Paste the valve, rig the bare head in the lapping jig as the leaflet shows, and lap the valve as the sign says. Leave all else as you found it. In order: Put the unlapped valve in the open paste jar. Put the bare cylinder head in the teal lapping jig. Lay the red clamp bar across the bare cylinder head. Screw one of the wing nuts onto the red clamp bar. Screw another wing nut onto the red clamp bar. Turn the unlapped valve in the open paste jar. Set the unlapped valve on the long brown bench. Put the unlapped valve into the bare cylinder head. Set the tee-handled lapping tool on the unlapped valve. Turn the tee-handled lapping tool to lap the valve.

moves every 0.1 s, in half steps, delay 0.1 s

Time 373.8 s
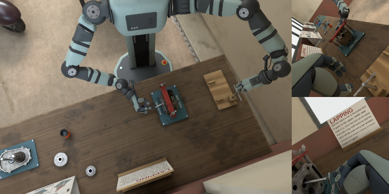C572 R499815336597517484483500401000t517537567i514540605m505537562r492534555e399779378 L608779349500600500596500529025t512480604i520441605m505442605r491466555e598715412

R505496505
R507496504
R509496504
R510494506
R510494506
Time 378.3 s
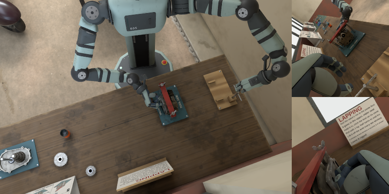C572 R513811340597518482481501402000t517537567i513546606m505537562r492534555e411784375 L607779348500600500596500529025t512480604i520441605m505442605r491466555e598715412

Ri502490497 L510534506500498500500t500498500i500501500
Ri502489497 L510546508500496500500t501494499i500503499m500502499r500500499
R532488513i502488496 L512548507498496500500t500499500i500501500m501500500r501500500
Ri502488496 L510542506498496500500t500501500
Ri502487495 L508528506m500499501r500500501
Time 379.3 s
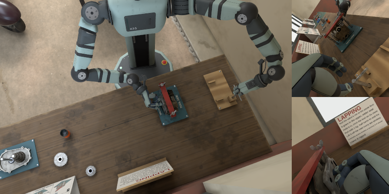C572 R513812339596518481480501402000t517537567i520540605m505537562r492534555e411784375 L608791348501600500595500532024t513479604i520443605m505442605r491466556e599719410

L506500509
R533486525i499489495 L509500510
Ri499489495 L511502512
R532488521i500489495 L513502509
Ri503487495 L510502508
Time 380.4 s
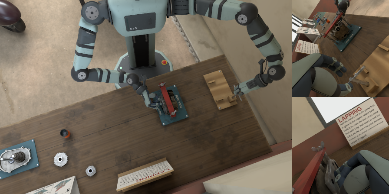C572 R513810340597517481481500402000t517537567i514542605m505537562r492534555e411784375 L609793349500600500595500532024t513479604i520443605m505442605r491466556e599721409

L501528504
Ri503487494 L503526505
Ri503485494 L505522505
L506518507
Ri504484493 L505510505
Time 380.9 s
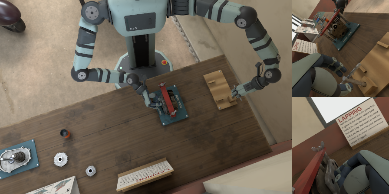C572 R513810340597518481481500402000t517537567i514543605m505537562r492534555e411784375 L608800349500600499595500532024t513479604i520443605m505442605r491466556e600724408

hold
Ri504485493
Lt500499500i500502500m500502500
Ri504484492 Lt500496500i500505500m500505500
Ri504484493 Lm500505500
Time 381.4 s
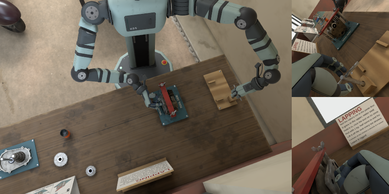C572 R513810340597518481481500402000t517537567i514542605m505537562r492534555e411784375 L608800349500600499595500532023t513479604i520443605m505443605r491466556e600725408

Lt500496500i500505500m500505500
Ri504483492 Lt500497500i500505500m500505500
Lt500497500i500505500m500505500
Ri505482492 Lt500497500i500505500m500506500
Lt500496500i500505500m500506500
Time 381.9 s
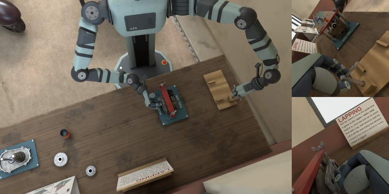C572 R513810340597518481481500402000t517537567i514542605m505537562r492534555e411784375 L608800349500600499595500532010t513473604i520451605m505451606r491466556e600725408

Lt500496500i500505500m500506500
Ri505482491 Lt500496500i500505499m500505499
R530490519 Lt500498499i499502499m500501499
Ri505482491 Lt501493498i499503499m500502498r500500498
Lt501489496i498504498m500503497
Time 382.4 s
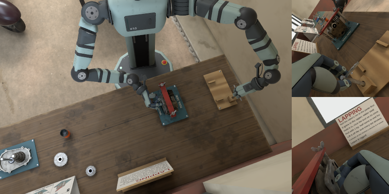C572 R513811339597518481481500402000t517537567i514542605m505537562r492534555e411784375 L608800349500600499595500532004t513472605i520455605m505456606r491466556e600724408

Lt501490497r500500497
Ri505481491 Lt501490497i499506498m500505498
L504492507i499506498r500500498
L504484507t501491497r500500498
L503474505r500500498
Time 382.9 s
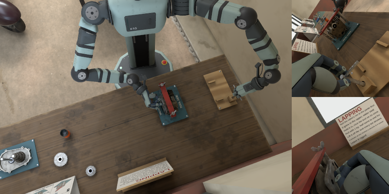C572 R513811339597518481481500402000t517537567i514541605m505537562r492534555e411784375 L609800349500600499595500532002t513470604i521455606m506456605r491466552e600724408

Ri505481491 L503470505t501492498i498505498m499504498r500500498
L504468507t501493498r500500498
L504468507t501492498r500499498
Ri505483492 L503468505t501491497r500499498
L503470505t501490497i499506498m500504498r500499498
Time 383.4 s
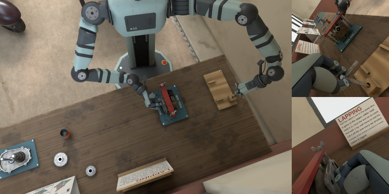C572 R513811339597518481481500402000t517537567i514540604m505537562r492534555e411784375 L608792349500600499595500532002t513470604i520455606m505456605r491465549e599720410

L506474507
L506478507r500499499
hold
L503494505
hold
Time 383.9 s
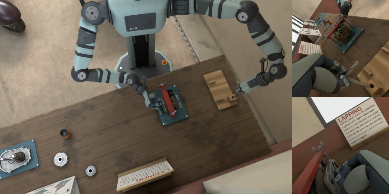C572 R513811339597518481481500402000t517537567i514540605m505537562r492534555e411784375 L608787349500600500595500532002t513470604i520455606m506456605r491464547e599718411

hold
Ri504483492 L504500507
hold
L502500508501500504500
Ri504484492 L498502509502496508500
L492504510501490514500
L482504511503484522500
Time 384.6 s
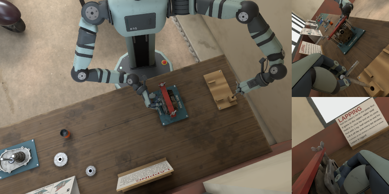C572 R513811339597518481481500402000t517537567i514541605m505537562r492534555e411784375 L607787349496600501594503534002t513470604i520455606m506456605r491464547e600718412

Ri505482491 L476506512505480528500
L474508513506478532500
L472508513506478533500
Ri505481490 L472510513506478533500
L472510513506478532500
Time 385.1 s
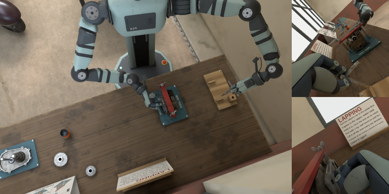C572 R513810339597518481481500402000t517537567i514542605m505537562r492534555e411784375 L599789350471596503583524551002t513470604i520455606m506456605r491464547e605724418

L472510513506478532500
Ri505481490 L470508513504478534500
L471508515506478533500
Ri505481490 L471508515506478533500
R530490521 L471508515506478532500
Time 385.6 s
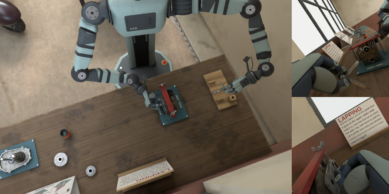C572 R513811339597518481481500402000t517537567i514541605m505537562r492534555e411784375 L589791352442581499559543568002t513470604i520455606m506456605r491464547e610733428

Ri505480490 L471510515506478532500
L471508515504478532500
L471508515504478534500
L471508515506478533500
L471510515506478533500
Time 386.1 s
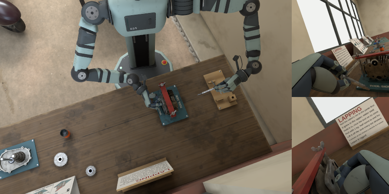C572 R513811339597518481481500402000t517537567i514542605m505537562r492534555e411784375 L580793354424564490534552579002t513470604i520455606m506456605r491464547e613740435

L471508517506476532500
L471508517506476532500
Ri505479489 L469508516506478532500
L469510516506478532500
L469508516506478532500
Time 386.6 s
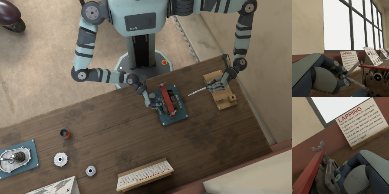C572 R513811339597518481481500402000t517537567i514541605m505537562r492534555e411784375 L571795356412542477502551586002t513470604i520455606m506456605r491464547e613747440

L470508512505482528500
L470508505502490518500t502490497m499503499
Ri506478489 L471510499500496508500
L475508498
L485506499
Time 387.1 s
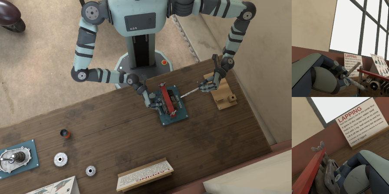C572 R513811339597518481481500402000t517537567i514540604m505537562r492534555e411784375 L561798355409528468484548587002t513470604i520455606m505456605r491464547e612750434

Ri505480490 L497500503
hold
hold
hold
hold
